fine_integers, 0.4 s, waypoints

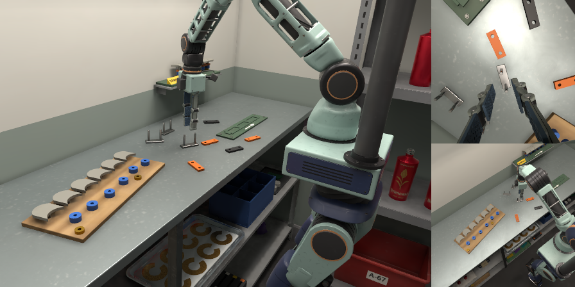R 541 -72 95, 1 0 -100, -88 47 0, 36. Base. Camera -156 963 531, 46 -80 -38, -86 -51 6
54140,-7155,9481,-16123,26881,-20,3627,0,0,0

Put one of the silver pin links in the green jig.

54001,-7108,2518,-16134,26907,58,3627,0,-10,0
